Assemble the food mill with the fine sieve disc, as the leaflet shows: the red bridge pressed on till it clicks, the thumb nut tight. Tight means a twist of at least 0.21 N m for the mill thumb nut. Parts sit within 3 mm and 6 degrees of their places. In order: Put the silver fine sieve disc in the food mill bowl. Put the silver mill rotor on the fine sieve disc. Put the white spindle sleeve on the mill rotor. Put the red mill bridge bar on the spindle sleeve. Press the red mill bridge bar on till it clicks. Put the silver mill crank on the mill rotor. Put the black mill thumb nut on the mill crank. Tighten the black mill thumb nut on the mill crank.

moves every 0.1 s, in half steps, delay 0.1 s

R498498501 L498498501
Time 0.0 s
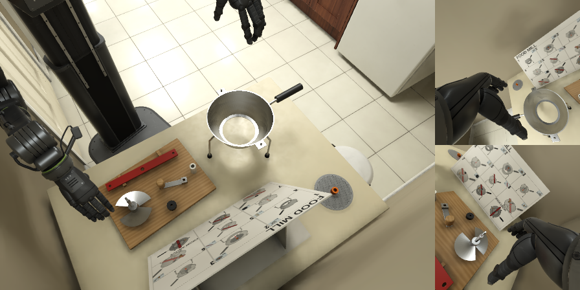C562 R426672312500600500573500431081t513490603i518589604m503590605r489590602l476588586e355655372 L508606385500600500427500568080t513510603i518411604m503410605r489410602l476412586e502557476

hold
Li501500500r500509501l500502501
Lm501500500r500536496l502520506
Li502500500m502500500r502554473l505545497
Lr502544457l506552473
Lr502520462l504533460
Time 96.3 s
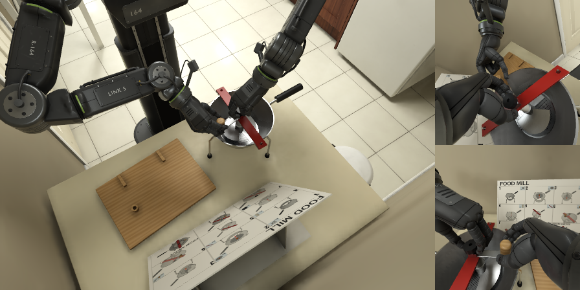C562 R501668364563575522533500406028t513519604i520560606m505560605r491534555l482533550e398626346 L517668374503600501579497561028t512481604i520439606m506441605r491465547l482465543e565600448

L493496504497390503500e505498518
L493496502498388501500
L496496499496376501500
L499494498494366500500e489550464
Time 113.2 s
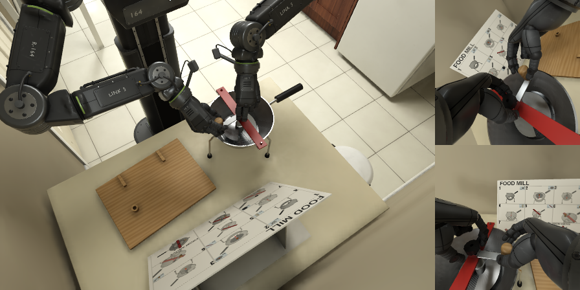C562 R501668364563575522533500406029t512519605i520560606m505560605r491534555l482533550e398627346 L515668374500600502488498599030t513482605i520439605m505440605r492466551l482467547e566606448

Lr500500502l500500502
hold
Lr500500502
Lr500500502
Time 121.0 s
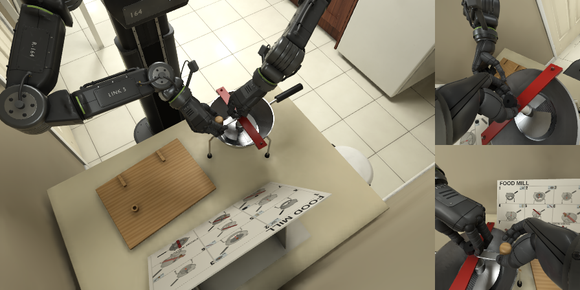C562 R501668364563575522533500406029t512518605i520560606m505560605r491534555l482533550e398627346 L516668374502600500594499533020t513477604i520444605m505445605r492467549l482467544e564619450

Rt500501499 L495496503499600502500
Le479468450
hold
hold
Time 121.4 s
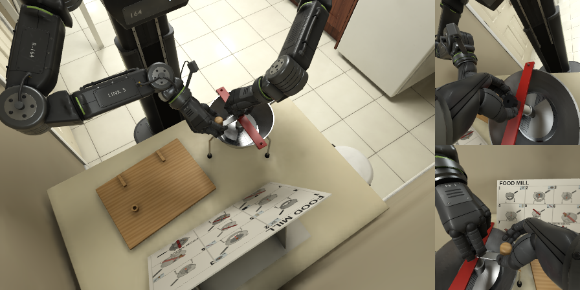C562 R501668364563575522533500406028t513519604i520560606m505560605r491534555l482533550e398627346 L515668374500600499598500482020t513477604i520444605m505445605r492466548l482466543e560614437

Lt499485496r500499499l500499499
Rt500501501
Lt499487497i499507498m500506498l500499500
L499498502500498500500t500495499i499503499m500502499l500500501
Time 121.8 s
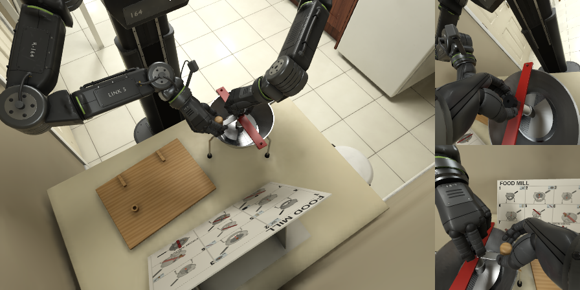C562 R501668364563575522533500406029t513519604i520560606m505560605r491534555l482533550e397628346 L515668374500600500598500480020t513477604i520444605m505445605r492465547l482465542e559613436

L499498502500492500500t501500500i500499500m500499500r500501501e501494498
Rt500502500 L499498502500458500500t501501500l500501500e516488525
Rt500501500 L499498502500416500500t500502500i500498500m500498500
L499500502500380500500t500502500i500498500m500498500
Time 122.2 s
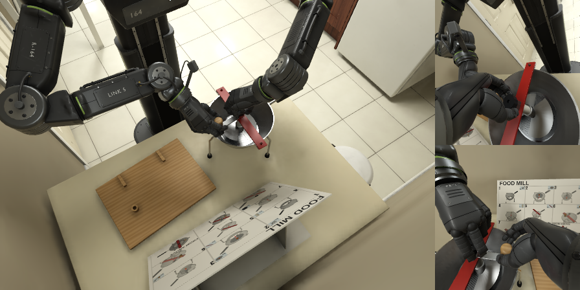C562 R501668364563575522533500406027t513520605i520560606m505560605r491534555l482533550e397627346 L515668374501600500600499491024t513479605i521442605m505443606r492466548l482465543e560612437

Rt500499500 L501498502500362500500t500502500i500497500m500498500e539462582
L499498502498362501500i500498500
L497496503497370503500m500498500r500500501l500500501
L495496503497376503500e511450528
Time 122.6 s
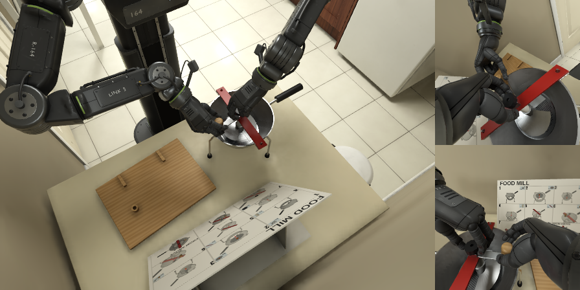C562 R501668364563575522533500406028t513519605i520560606m505560605r491534555l482533550e397627346 L516669374503600501581497559028t513481605i521439605m505441606r492466548l482466543e566607448

L493496504497378503500r500500502
L493496502497374503500l501500501
L496496499496366501500l501501502
L499494496494366500500r500501502l501501503e483536456
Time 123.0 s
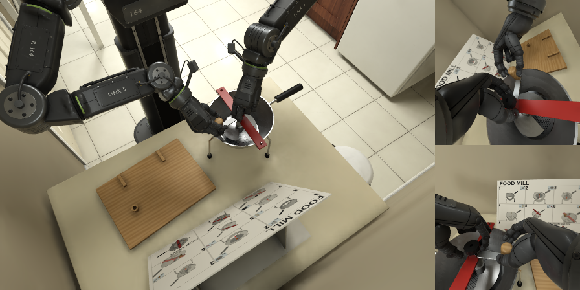C562 R501668364563575522533500406028t513519605i520560606m505560605r491534555l482533550e397627346 L515669375500600503527497596029t513481605i520439605m505440606r492466550l482466544e567602452

L501492496492398498500r500501502l500501502
L499494498494440498500r500501502l500501502
Lt499500500r500500502l500501502
Lm501500500
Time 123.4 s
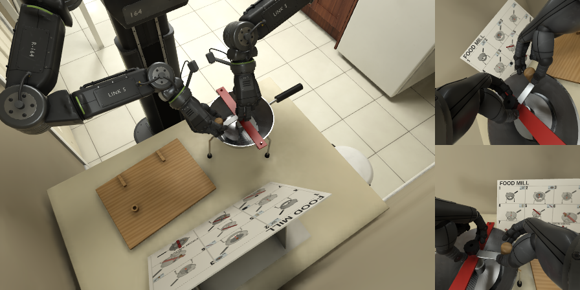C562 R501668364563575522533500406028t513519605i520560606m505560605r491534555l482533550e398627346 L515668374500600500475500597029t513482605i520439605m505440606r492467552l482467547e565607447

Lr500500502
Ll500500501
Lt500494500i499505500m500506500r499499502l500499502
L499498502500504500500
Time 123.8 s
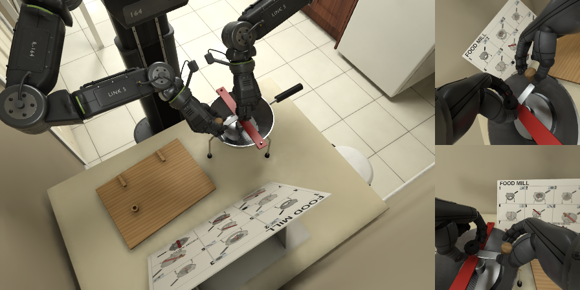C562 R501668364563575522533500406028t513519605i520560606m505560605r491534555l482533550e398627346 L515668374500600500473500596029t512481605i520439605m506440606r492467554l482468549e565607446

L499498502500506500500t500499500i500505500m500506500
L499498502500510500500t500498499i500501500m500502499
L499500502500514500500t501492498i500503499m500504498l500500499
L499500502500520500500t501485496i499504498m500506497r500500497l500500498
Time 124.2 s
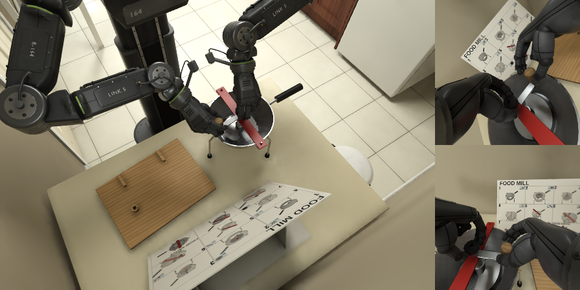C562 R501668364563575522533500406028t513519605i520560606m505560605r491534555l482533550e397627346 L515668374500600500478500597023t513480605i520444605m506444606r491466555l482467550e565607447

L499500502500544500500t501482495i499506498m499508497l501500498
L499500502500578500500l501500498
L499500504500606500500t501484496r500500498l501499498
L499498502500618500500t500485496i499507498r500500498
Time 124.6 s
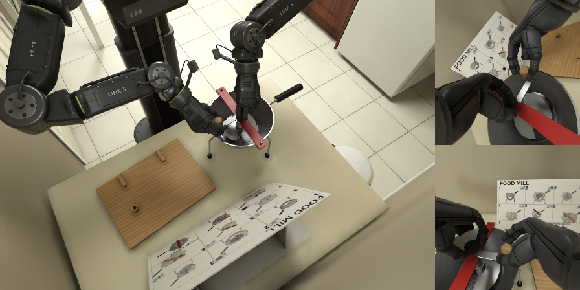C562 R501668364563575522533500406028t513519605i520560606m505560605r491534555l482533550e398627346 L515668374500600501504499600021t513477604i520444605m505444605r491466553l482467548e566605449

L499498502498620501500r500500498l500500498
L502498499498618501500
L501498498497618503500t500486496r500500498l500500498
Rt500501499 L499496498497624503500
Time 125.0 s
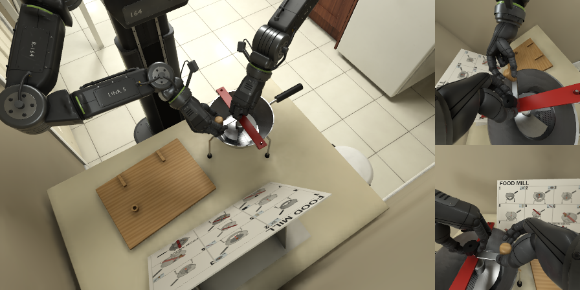C562 R501668364563575522533500406029t513519605i520560606m505560605r491534555l482533550e398627346 L516668374502600502563498577020t513477604i520444605m504444605r491466550l482466546e567600451

L496496499499632504500e476550439
L496496501501638504500r500499498l500499498
L495498503501638504500e455528410
L495496503501608504500
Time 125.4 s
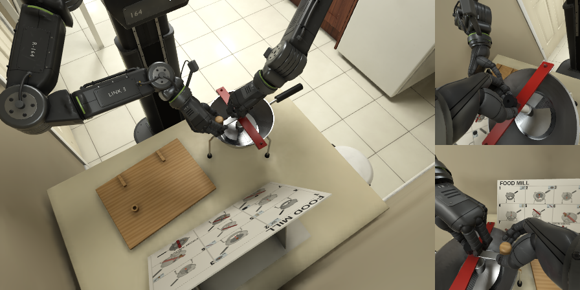C562 R501668364563575522533500406028t513519604i520560606m505560605r491534555l482533550e398628346 L516668374502600500600498509021t513477604i520443605m504444605r492465548l482465543e562608441

Rt499501500 L495496503501566504500
hold
Lt499486496m501508497r500499499
hold
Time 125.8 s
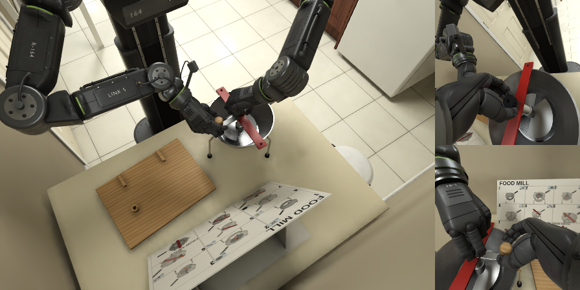C562 R501668364563575522533500406028t512519604i520560606m505560605r491534555l482533550e398627346 L515668374500600500598500481021t513477604i520443605m504444606r492465547l482465543e559609436

hold
Li499507499r500499500
L499498502500498500500t500493499i500503500m500504499
L499498502500488500500t501500500i500499500m499500500r500501500e504492507
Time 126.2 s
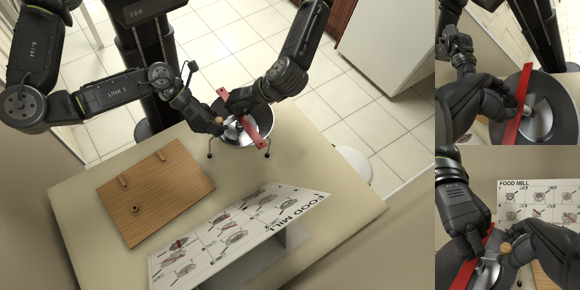C562 R501668364563575522533500406028t512519604i520560606m505560605r491534555l482533550e397627346 L515668374500600500598500481021t512478604i520444605m506444606r492464547l482465543e559609435

L499498502498450499500t500501500m500499500r500501500
L499500502499408498500t500501500i500498500m500498500e533480559
Rt501500501 L499500502500376500500t500502500i500498500m500498500
L501498502500362500500i500498500m500498500e533446574
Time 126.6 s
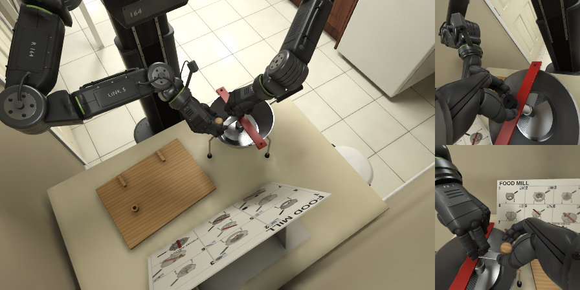C562 R501668364563575522533500406028t512520604i520560606m505560605r491534555l482533550e397627346 L515668374502600500600498509025t512479605i520442605m505442606r492465547l482465543e561607439

Rt500499500 L499498502498366501500i500498500
L497496503497374503500e509426534
L495496505497384503500e509468527
L493496504497384503500e510516524
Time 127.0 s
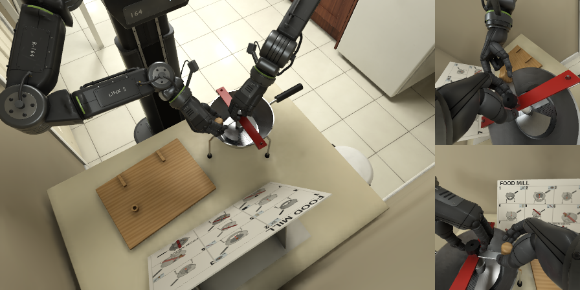C562 R501668364563575522533500406028t512519604i520560606m505560605r491534555l482533550e397627346 L516669374502600502563497578028t512481605i520439605m505440606r492465547l482465543e566596449

L495496503497378503500t500501500i500501500m500499500r500500501l500500501
L498496499496366501500i500502500r500500503l500500502
L499492496494364500500m500499499l500500502e485542458
L499492496492396498500e485520456
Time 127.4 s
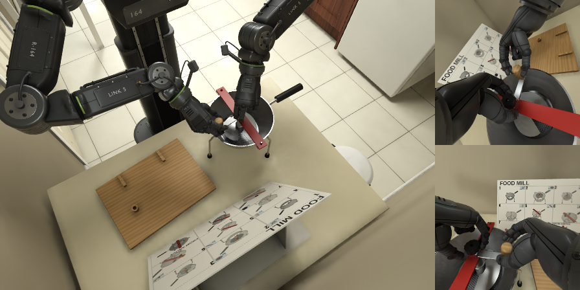C562 R501668364563575522533500406029t512519604i520560606m505560605r491534555l482533550e397627346 L515669375500600503509497600029t512481605i520440605m505439606r492465549l481465544e567602451

Lr500501501
Lr500500502l500500501
Li500499500r500500502
Lr500500502l500500501
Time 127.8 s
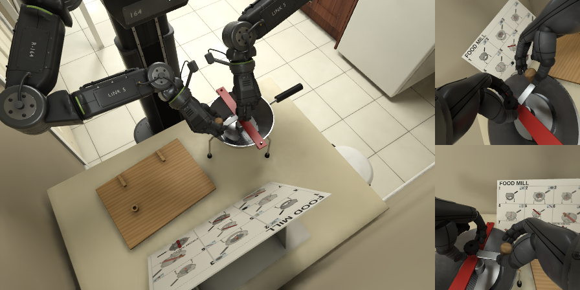C562 R501668364563575522533500406029t512519604i520560606m505560605r491534555l482533550e398627346 L515668374500600500474500597029t512482605i520441605m505439605r492465551l481465545e565604445

L499500502500498500500l500500501
L499500502m500501500r500501502l501502503
Lr500501503l501502503
hold
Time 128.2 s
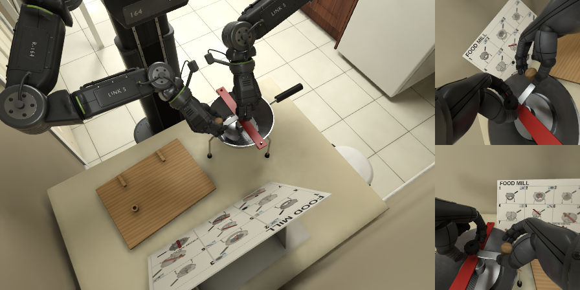C562 R501668364563575522533500406029t512519604i520560606m505560605r491534555l482533550e398627346 L515668374500600500473500596029t512482605i520440605m505439605r492466553l482466548e564604445

Ll500500501e499516502
Ll500500501e501546511
L498500501e503572519
Le498590522
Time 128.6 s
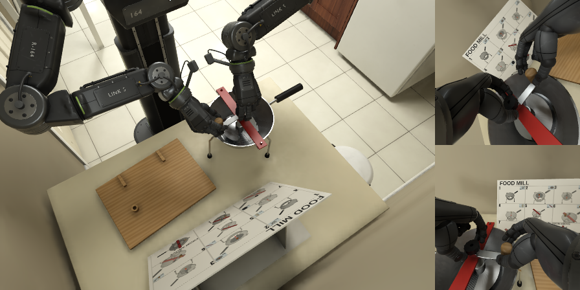C562 R501668364563575522533500406029t512519604i520560606m505560605r491534555l482533550e397628346 L515668374500600500473500596029t512482605i520440605m505440605r492466555l482467549e565606446

Le492598523
Le487598523
L501500502500500500500e481596522
Le483572516
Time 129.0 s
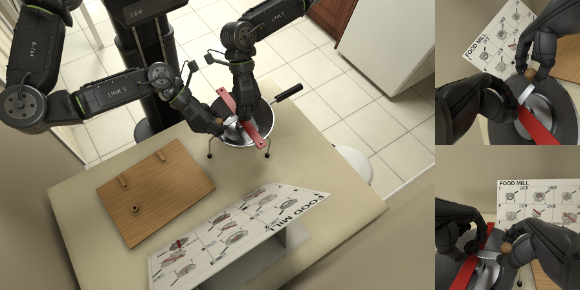C562 R501668364563575522533500406029t512519604i520560606m505560605r491534555l482533550e397627346 L515668374500600500473500596029t512482605i520440605m505440605r492466555l482467550e563624450

hold
hold
hold
hold
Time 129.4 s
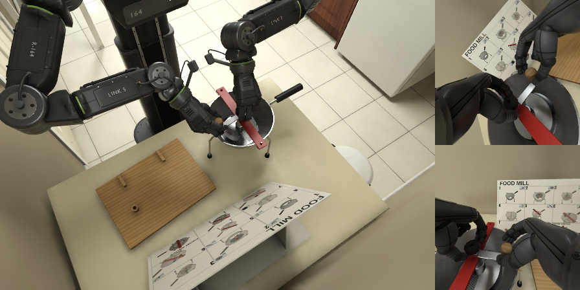C562 R501668364563575522533500406029t512519604i520560606m505560605r491534555l482533550e398627346 L515668374500600500473500596029t512482605i520440605m505440605r492466555l482467550e562629451

L498498501500502500500t500498500i500501500m500501500
L498498501500506500500t500494500i500505500m500505500e504486499
L499498502500508500500e506480500
L499498502500510500500t501500500i500505500m500505500e510476503
L499500502500516500500t501496499i499501500m500501500e511472505
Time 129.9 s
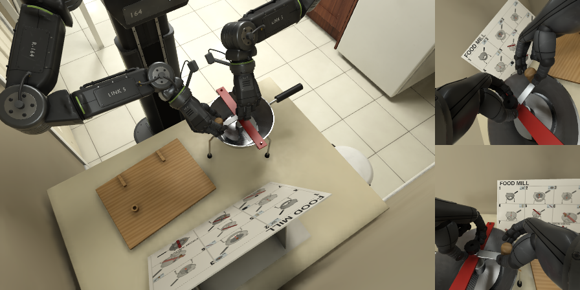C562 R501668364563575522533500406029t512519604i520560606m505560605r491534555l482533550e398627346 L515668374500600500475500597024t512480605i520443605m505443605r492466555l482467550e562628451

L499500502500528500500t501490498i499503499m500503499r500500499l500500499
L499500502500562500500t501483496i499505498m500504498r500500497l501500498
L497500503500596500500t501483495i499507498m500505497e522458533
L498498501500622500500t501483495i499508498m500506498l501500498
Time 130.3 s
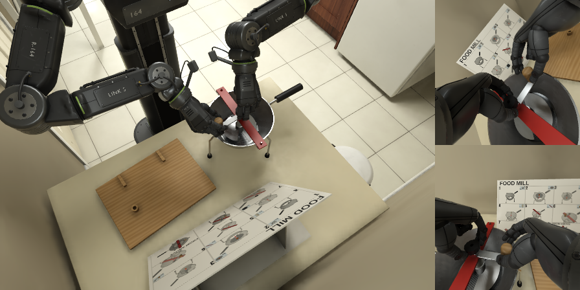C562 R501668364563575522533500406029t512519604i520560606m505560605r491534555l482533550e398627346 L515668374500600501490499599022t513478605i520444605m505444605r492466554l482467549e564624453

L500498500499632502500t501485496i499509498r500500498l500500498
L501496498497636503500r500500498
Rt500501500 L501498498497638503500t500485496m499507498r500500498l500500498
L498498499497638503500
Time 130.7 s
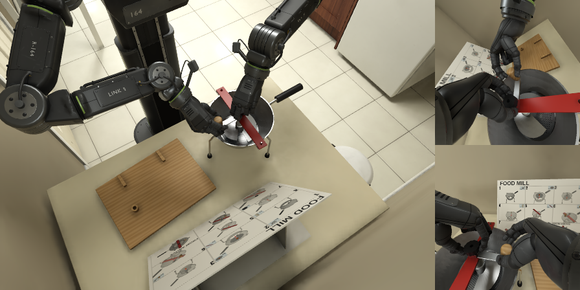C562 R501668364563575522533500406029t512518604i520560606m505560605r491534555l482533550e398627346 L515668374502600502555498584021t513477604i520443605m506444605r492467551l482467546e567617455

L498498501499640504500r500500498l500499498e470510423
L496498501501642504500e461488402
L496496501501636504500e457460394
L496496501501600504500r500499499l500499499
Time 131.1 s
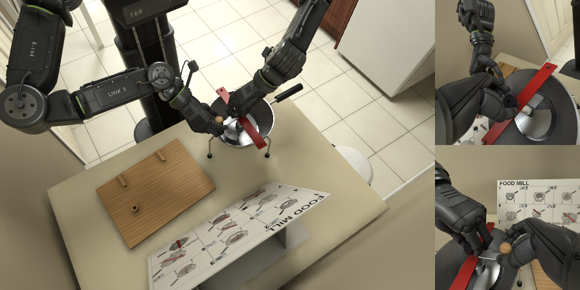C562 R501668364563575522533500406029t512519604i520560606m505560605r491534555l482533550e398627346 L516668374502600500597498524021t513477604i520443605m505444605r492467549l482466544e563618446

hold
L497496503500524500500
L499498504t499485496r499499499l500499499
L499498504
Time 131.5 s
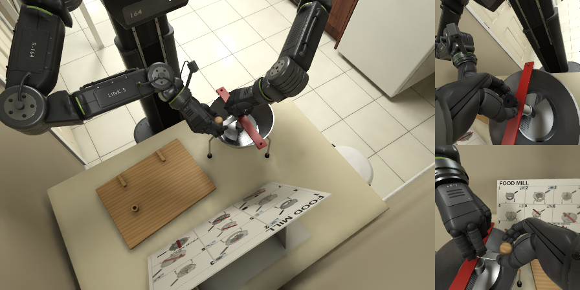C562 R501668364563575522533500406029t512519604i520560606m505560605r491534555l482533550e398627346 L515668374500600500598500481021t513478605i520444605m505445605r492466548l482465543e559614436

hold
hold
L499498502500496500500t500492498i500504499m500503499e501490498
L499498502500488500500t501500500i500499500m500501500e505486505
